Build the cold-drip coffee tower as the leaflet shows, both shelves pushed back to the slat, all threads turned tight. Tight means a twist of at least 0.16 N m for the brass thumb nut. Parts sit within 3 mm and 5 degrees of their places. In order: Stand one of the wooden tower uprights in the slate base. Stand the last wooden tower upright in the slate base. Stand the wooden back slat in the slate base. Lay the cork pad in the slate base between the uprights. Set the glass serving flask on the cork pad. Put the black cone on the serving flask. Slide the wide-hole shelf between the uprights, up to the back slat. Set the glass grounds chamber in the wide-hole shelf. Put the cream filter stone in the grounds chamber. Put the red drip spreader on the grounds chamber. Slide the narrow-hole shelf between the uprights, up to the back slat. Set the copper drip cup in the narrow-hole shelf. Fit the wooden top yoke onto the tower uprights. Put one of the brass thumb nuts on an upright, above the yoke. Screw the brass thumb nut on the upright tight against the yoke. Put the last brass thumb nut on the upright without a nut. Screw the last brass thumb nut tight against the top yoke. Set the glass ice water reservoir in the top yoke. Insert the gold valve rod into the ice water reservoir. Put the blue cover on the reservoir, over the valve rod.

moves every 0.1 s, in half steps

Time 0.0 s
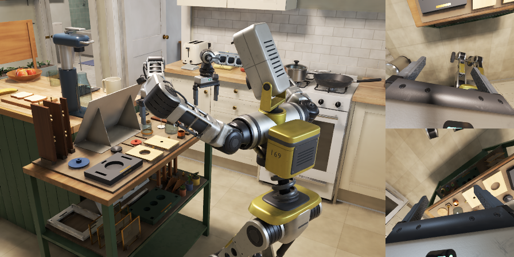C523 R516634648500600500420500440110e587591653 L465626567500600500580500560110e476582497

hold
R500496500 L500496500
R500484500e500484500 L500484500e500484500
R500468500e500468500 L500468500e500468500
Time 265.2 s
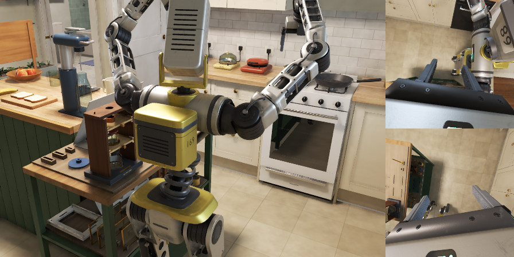C523 R602563602505594534599500488104e595554526 L496540590546582467441500419060e425551606

hold
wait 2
B503500500
B511500500
B523500499
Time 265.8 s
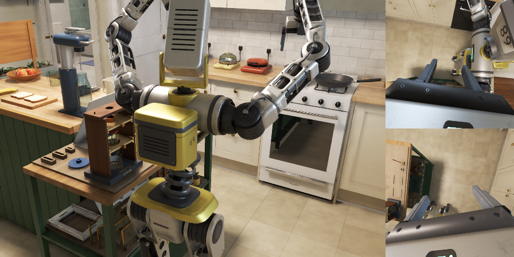C523 R603563603505594534599500488104e596554527 L497540590546582467441501419060e426551607

B534500498
B543500498
B551500498
B558500497
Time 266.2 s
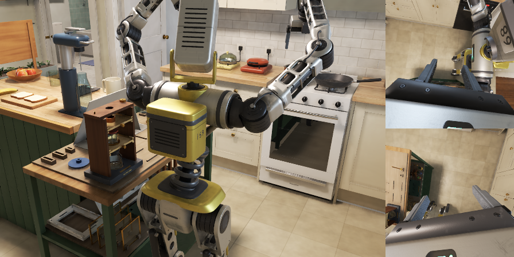C523 R610563616505594534599500487104e604554542 L504540603546582466441500419060e435551623

B563500497
B567500497
B569499497
B569499497
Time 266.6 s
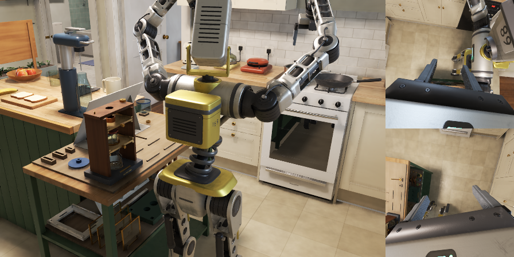C523 R627563642505594534599500486104e618554565 L520540631546582466440500420060e450551648

B567500497
B563500497
B558500497
B552500497
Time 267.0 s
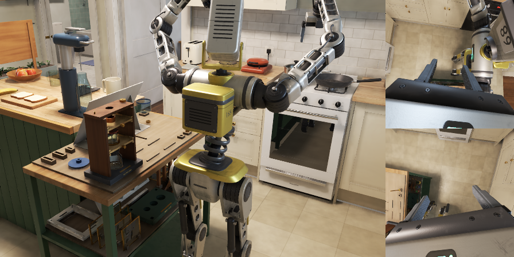C523 R640563662505594534599500485104e632554588 L533540652546582465439500421060e464551672

B545500498
B535500498
B525500499
B514500499
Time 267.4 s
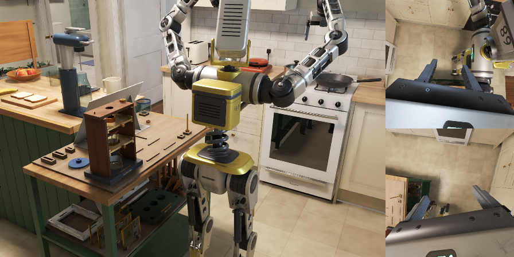C523 R650564678505594533599500485104e640554601 L544540668545582465439500421060e473551686

hold
hold
hold
hold
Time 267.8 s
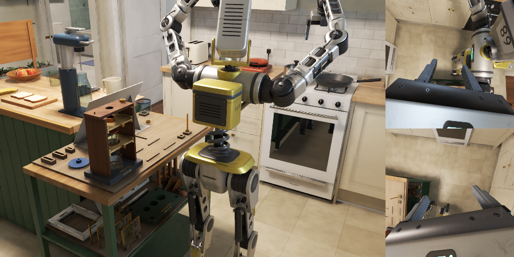C523 R650563678506594534599500485104e641554602 L544540668545582465439500421060e473551687

hold
hold
hold
hold
B500500502
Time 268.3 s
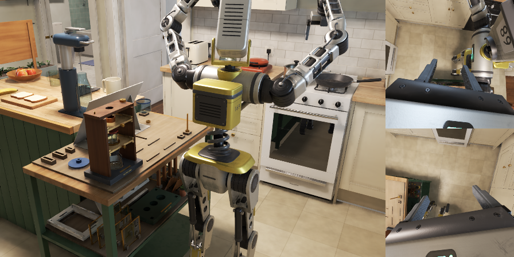C523 R650563678506594534599500485104e641554602 L544540669545582465439500421060e473551687

B500500506
B500500512
B500500518
B500500523
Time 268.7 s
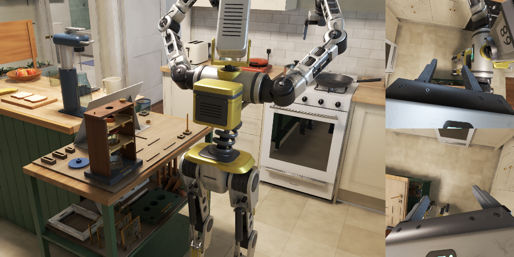C523 R648563681505594534599500487104e640554605 L542540669546582466441500420060e470551685

R498500502 B500500528
B500500533
B500500539
L498500500 B500500544
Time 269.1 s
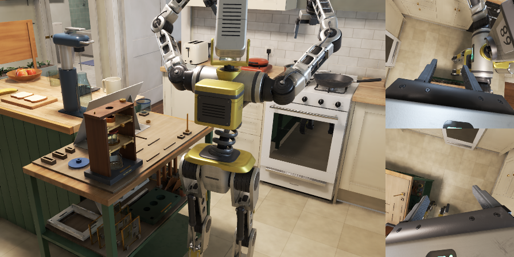C523 R638563693501594534600500497104e639554616 L534540670549582471449500414060e462551679

B500500548
B500500552
B500500557
R498500500 B500500561
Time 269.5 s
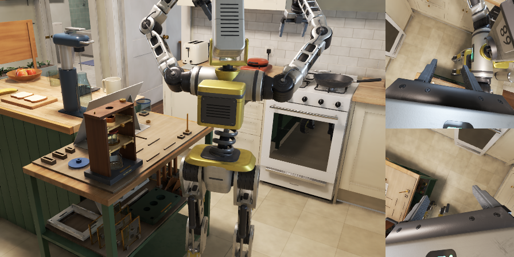C523 R622563708496594534599500513104e634554632 L522540669553582479463500407060e450551667

B500500565
B500500569
B500500572
B500500575
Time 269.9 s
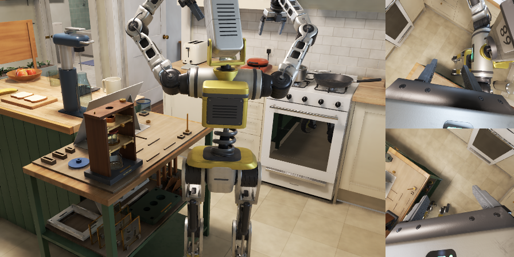C523 R600563722490594533595500530104e624554652 L509540666556582489480500402060e436551649

B500500578
B500500580
B500500582
B500500584
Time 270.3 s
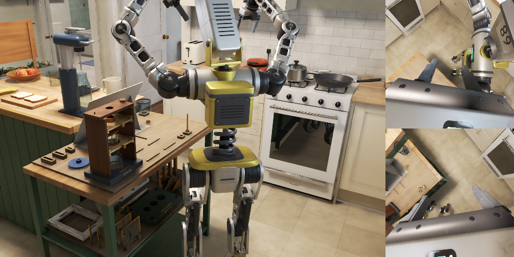C523 R564563735482594529584500554104e608554671 L491540658557582504506500400060e426551625

B500500586
R498500500 B500500587
L500500498 B500500588
B500500588
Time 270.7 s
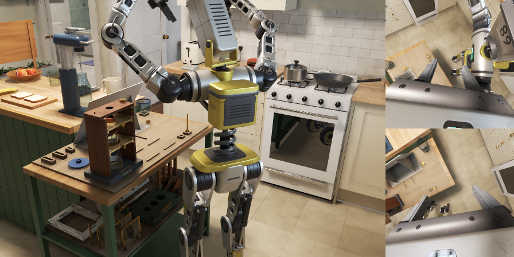C523 R527563738475594523568500573104e585554688 L476540645554582518531500405060e421551597

B500500588
L500500500 B500500588
B500500588
B500500587
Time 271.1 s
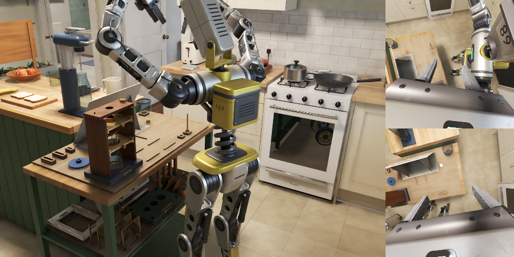C523 R489563732470594516547500589104e558554699 L464540629548582532555500416060e424551568

B500500585
B500500583
B500500581
B500500580
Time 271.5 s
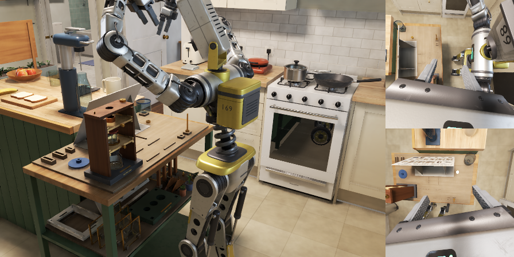C523 R456563717467594508523500597104e532554702 L458540611538582542574500433060e434551542

B500500577
B500500574
B500500571
R502498502 B500500568
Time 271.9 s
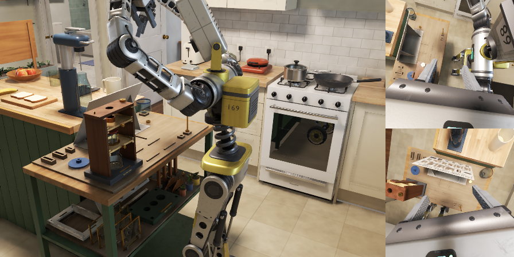C523 R431563697466594501501500600104e508554699 L456540594528582550587500451060e448551521

B500500564
B500500559
B500500555
B500500551
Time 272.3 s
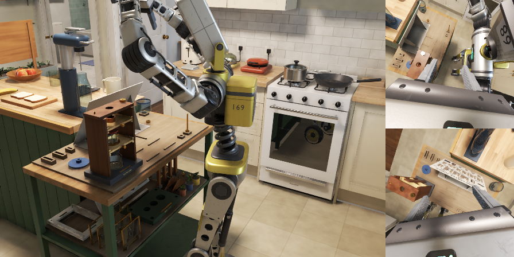C523 R416563680466594495485500599104e489554693 L457540581520582554594500465060e462551507

B500500547
B500500542
R500500502 L500500502 B500500537
B500500531
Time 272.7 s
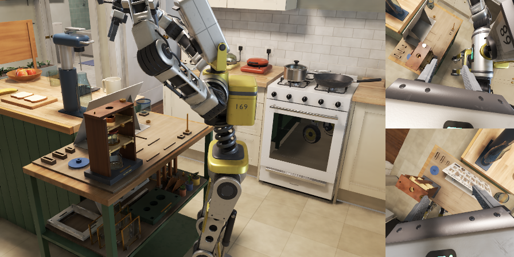C523 R404563662467594491471500596104e477554687 L459540571512582556598500479060e473551499

B500500526
B500500521
B500500516
R502500502 B500500510
